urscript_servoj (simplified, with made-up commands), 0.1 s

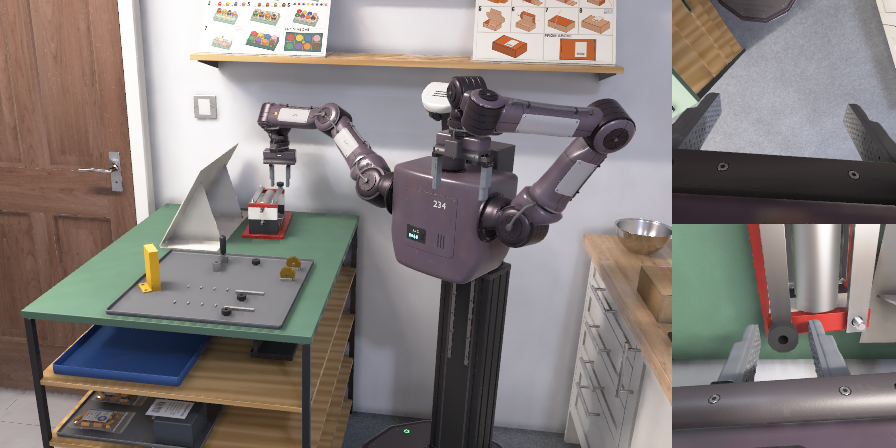R joints 29 126 -89 46 -75 59 158, -51 -786 144, 0 0 -100, 65 -76 0, 42. L joints 8 147 28 111 82 115 -63, 259 164 384, 0 0 -100, 0 100 0, 110. Torso joints 631. Base. Camera 1447 940 779, -68 -66 -33, -70 72 2
right: servoj([0.5055, 2.2075, -1.5480, 0.7956, -1.3086, 1.0304, 2.7539])
right: rq_move(157)
left: servoj([0.1396, 2.5573, 0.4955, 1.9403, 1.4306, 2.0001, -1.0923])
left: rq_move(0)
set_torso([0.631])
set_base([0.000, 0.000, 0.0000])

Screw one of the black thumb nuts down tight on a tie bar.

right: servoj([0.4619, 2.2440, -1.5883, 0.8729, -1.1676, 1.0830, 2.4464])
left: servoj([0.1389, 2.5578, 0.4955, 1.9399, 1.4315, 2.0000, -1.0918])
set_base([0.000, 0.000, -0.0002])
